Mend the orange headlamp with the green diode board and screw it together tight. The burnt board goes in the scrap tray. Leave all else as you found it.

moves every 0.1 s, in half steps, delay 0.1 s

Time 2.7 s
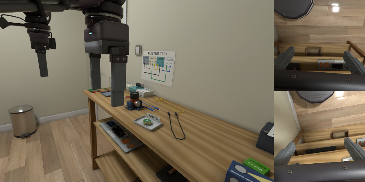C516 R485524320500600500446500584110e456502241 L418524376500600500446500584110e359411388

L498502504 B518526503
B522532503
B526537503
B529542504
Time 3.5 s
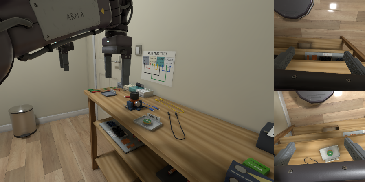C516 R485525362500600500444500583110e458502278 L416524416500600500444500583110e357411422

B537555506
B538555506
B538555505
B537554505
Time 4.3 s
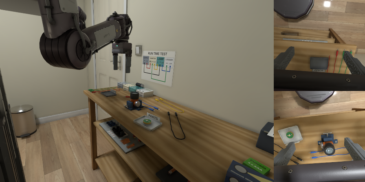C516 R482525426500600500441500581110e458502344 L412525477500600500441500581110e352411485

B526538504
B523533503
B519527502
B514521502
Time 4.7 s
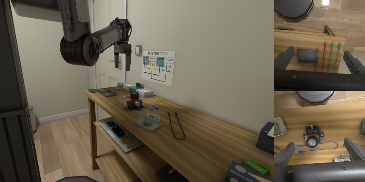C516 R481525445500600500440500580110e457502363 L410525496500600500440500580110e350411502

B510516502
B506509501
hold
hold
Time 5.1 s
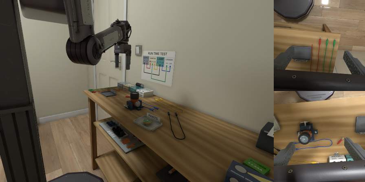C516 R480525451500600500440500580110e457502368 L409525501500600500440500580110e350411507

hold
R499496498 L499496498
R498492501e502492506 L498494501e500496500
R498492501e501490504 L498494501
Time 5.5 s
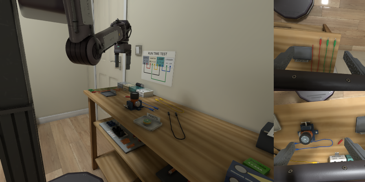C516 R480524450500600500440500580110e457502368 L409524500500600500440500580110e350411507

L499496498
hold
hold
hold
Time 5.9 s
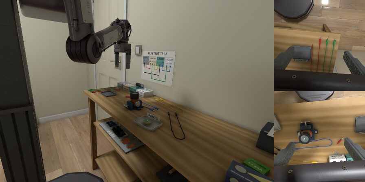C516 R480524450500600500440500580110e457501368 L409523501500600500440500580110e350410507

hold
R502502499500504500500
R514520495500520503500
R539554484501554504500
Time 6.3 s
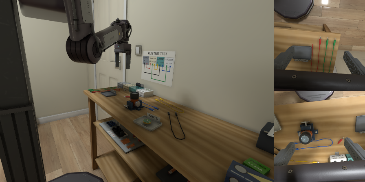C516 R481525450499600500445500584110e457501368 L409523501500600500440500580110e350410507

R569586469500586503500
R590596454500600500500
R589584446500592497500
R561554457499562496500
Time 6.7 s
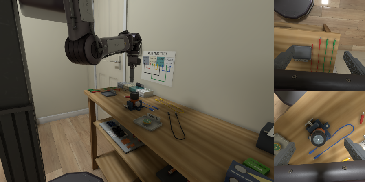C516 R497543443498600500503500600110e459501362 L409523500500600500440500580110e350410507

R525522480499526496500
R505502496500506497500
R499498498
L499498498
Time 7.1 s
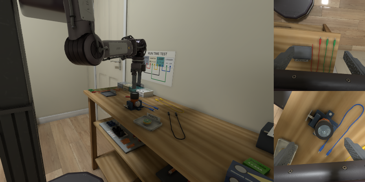C516 R502548439500600500523500597110e461502359 L409523501500600500440500580110e350410507

hold
hold
hold
hold
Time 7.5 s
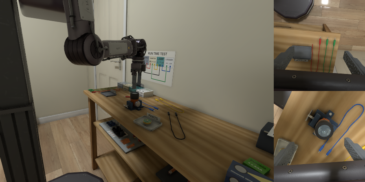C516 R502548439500600500523500597110e461502359 L409523501500600500440500580110e350410507

hold
R499498498500506500466 L500510500500504500460
R499498498500512500500 L504526502500508500460
R500498500500514500500 L511548504502508499460
R500500503500514500500 L515568508
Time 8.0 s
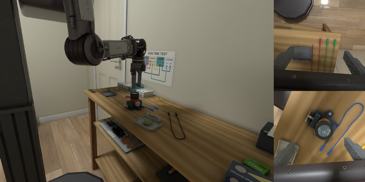C516 R502548439500600500527500596110e461502359 L410526501500600500442500582110e349414508

R498500504500514500500 L525574507500502500460e483666478
R497500505502512499500 L537572502500502500464e503662470
R497500505502512499500 L557566498e534640475
R500500506500514500500 L574558494501502502500e562614489
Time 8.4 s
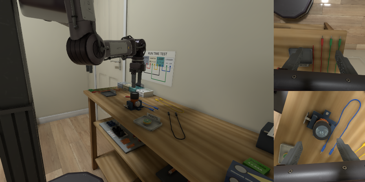C516 R502548441500600500537500593076e462501360 L416542503501600499444501583064e346446504

R498500507500514500500 L591542489e583582504
R497500508500514500500 L600526484e593554515
R495498507500514500500 L600510481502496499500e598534518
R491496502500514500500 L599496480502494499500e601520518
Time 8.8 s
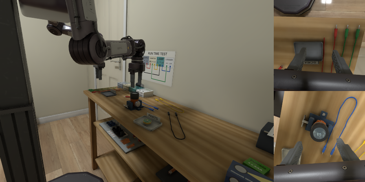C516 R502548443501600500547500588076e463501362 L435553501500600499445500584057e363466504

R492496499500514500500 L594486479502494499500e600508517
R493496498501514502500 L585482479500494500500e591498513
R496496495501514502500 L565482483500492500500e572494509
R496496495500514500500 L542486487500490500500e546494505
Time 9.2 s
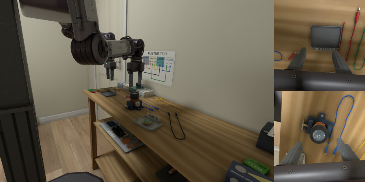C516 R500548444500600500556500583076e464501362 L455551497500600500442500581057e384468508

R497498497500518500500 L519492491500492500500e525496502
R499498498502524499500
R499502498502528499500 L499498498
R500510497500528500500
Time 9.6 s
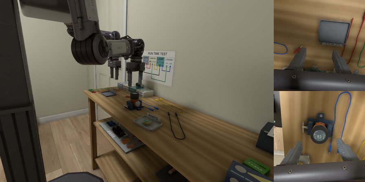C516 R500547444500600500568500574076e464501362 L462549496500600500437500578057e391467509

R500512497500520500500
hold
hold
hold
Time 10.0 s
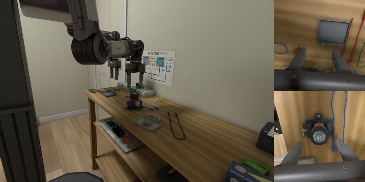C516 R500549444500600500578500563076e464501362 L461549496500600500437500578057e391467509

hold
hold
L499498496
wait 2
R500500497500500500490
R500512497
R500528497
R499550496 L499498498
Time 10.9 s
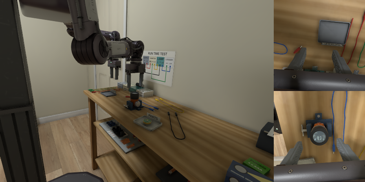C516 R500550444500600500578500563076e464501362 L461549496500600500437500578057e391467509

R499566496
R500558497
R500540497500500500472
R500522497
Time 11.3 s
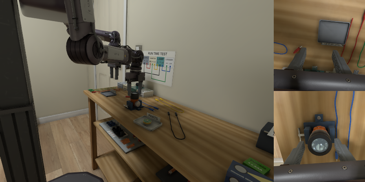C516 R500563443500600500577500563066e459501364 L461549496500600500437500578057e391467509

hold
hold
R500508497500496500500
R500508497500480500500
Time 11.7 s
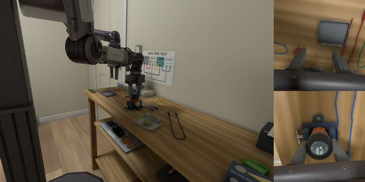C516 R500565444500600500577500563051e458501365 L461549496500600500437500578057e391467509

R500506497500458500500
R500506497500426500500
R500506497500400500500
R499506496500390500500
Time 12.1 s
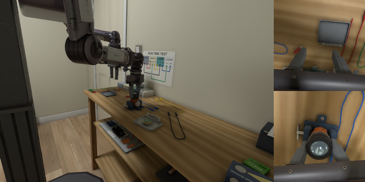C516 R500565444500600500554500584051e459501364 L461549496500600500437500578057e391467509

R499506496500390500500
R499506496500390500500
R499506496500390500500
R499506496500390500500
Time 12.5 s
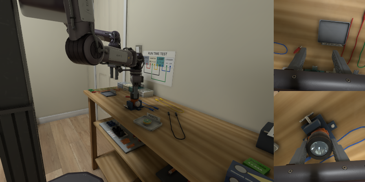C516 R500565444500600500474500597051e460501362 L461549496500600500437500578057e391467509

R499506496500390500500
R499506496500390500500
R499506496500390500500
R499506496500388500500
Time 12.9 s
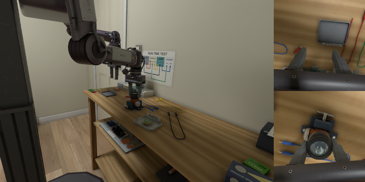C516 R500565444500600500407500536051e463501363 L461549496500600500437500578057e391467509

R499506496500388500500
R500506494500390500500
R500506494500390500500
R500506494500390500500
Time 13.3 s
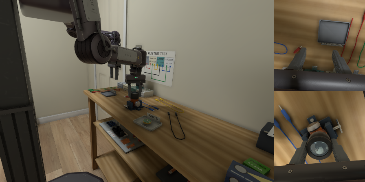C516 R500565444500600500407500464051e466501365 L461549496500600500437500578057e391467509

R502506496500390500500e554486514
R502506496500390500500 L500498497
R502506496500390500500e558484505
R502506496500390500500
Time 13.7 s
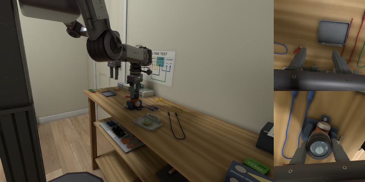C516 R500565444500600500464500407051e475498368 L461549496500600500437500578057e391467509

R500506497500390500500
R500506497500388500500
R500506497502388499500e551478498
R500506497502390499500
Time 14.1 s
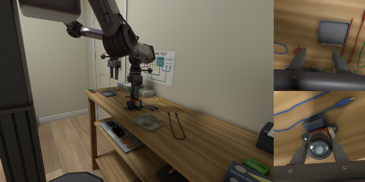C516 R500564443500600500546500411051e488493369 L461549496500600500437500578057e391467509

R500506497500390500500
R500506497502390499500
R500506497502390499500e531478499
R500506497500390500500
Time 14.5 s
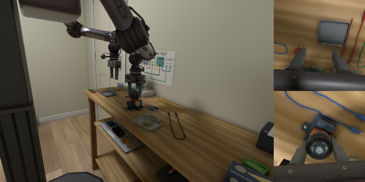C516 R500564443500600500597500474051e497488369 L461549496500600500437500578057e391467509

R500506497500394500500
R500506497500410500500
R500506497500430500512
R500508497500460500500
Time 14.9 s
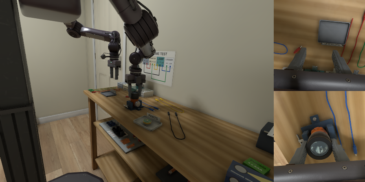C516 R500564443500600500587500549051e503483370 L461549496500600500437500578057e391467509

hold
hold
hold
R497496497
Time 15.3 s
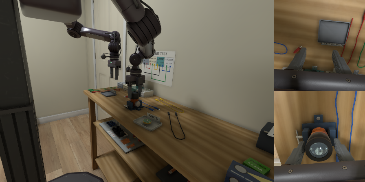C516 R500566444500600499578501563063e504482370 L461549496500600500437500578057e390467509

hold
hold
hold
R500500497502536499500e487510498
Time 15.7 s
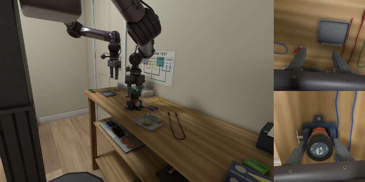C516 R500565443500600500578500563063e504482370 L461549496500600500437500578057e390467509

R500498497502574499500
R497498497500594500500
R499498498500602500500
R500500497500608500500e466526498
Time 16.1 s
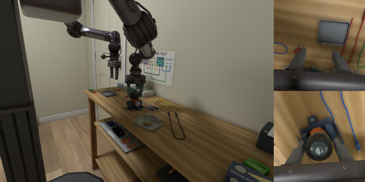C516 R500565443500600500598500521063e501485369 L461549496500600500437500578057e390467509

R499500496500608500500
R497500497500608500500
R502498499502610499500
R499498498500608500500e456522501
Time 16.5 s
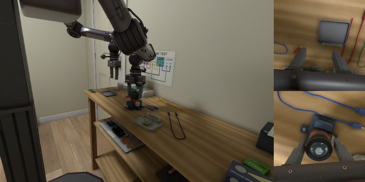C516 R500565443500600500582500442063e493491368 L461549496500600500437500578057e390467509

R499498498500608500500
R497500500500608500500e432528501
R499498498499608498500e417530496
R498500494499608498500
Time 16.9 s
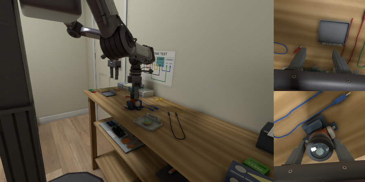C516 R500565444500600501511501401063e481496368 L461549496500600500437500578057e390467509

R499498496502608499500
R503498497502608499500
R502498499500608500500
R499500498500606500500
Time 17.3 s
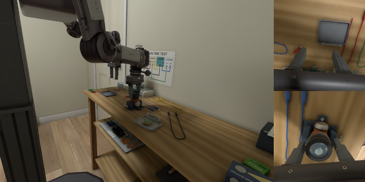C516 R500565443500600500433500426063e468500365 L461549496500600500437500578057e391467509

R500500497499606498500
R500498497500608497500
R499498498502608499500
R500498497502608499500
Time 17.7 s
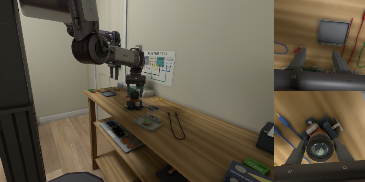C516 R500565443500600500400500510063e462501362 L461549496500600500437500578057e391467509

R500500497500608500500
R499500498500608500500
R499498498502608499500
R500498497502608499500
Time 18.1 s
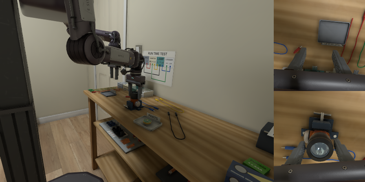C516 R500565443500600500433500574063e460501362 L461549496500600500437500578057e391467509

R500498497500608500500
R500500497500606500500
R500500497500608500500
R500498497500608500500
